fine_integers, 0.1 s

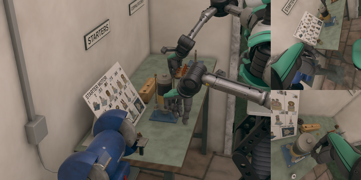R 426 -195 242, 1 0 -100, 60 -80 1, 0, tips 22 39 121, 16 58 125, 7 43 68, -10 42 60, -21 39 54. L 274 371 343, 0 -1 -100, -64 77 -1, 24, tips 15 -27 124, 23 -67 125, 6 -66 125, -10 -41 66, -21 -39 60. Base. Camera 75 1404 956, 29 -85 -44, -95 -30 -5
42554,-19452,24204,29727,10012,173,0,2180,3899,12102,1576,5805,12548,666,4320,6755,-980,4183,5957,-2093,3937,5416,27439,37062,34281,10751,-29517,99,2440,1468,-2742,12399,2337,-6715,12499,619,-6650,12473,-980,-4050,6601,-2105,-3920,5984,0,0,0

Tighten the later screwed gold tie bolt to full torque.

42279,-19495,24165,29721,10093,122,1695,1480,2399,12402,1376,7105,12648,662,4357,7006,-992,4038,6290,-2136,4000,5671,27309,37036,34321,10756,-29528,101,2456,1452,-2729,12400,2335,-6721,12497,617,-6656,12470,-983,-4049,6602,-2077,-3923,5994,-29,7,-3
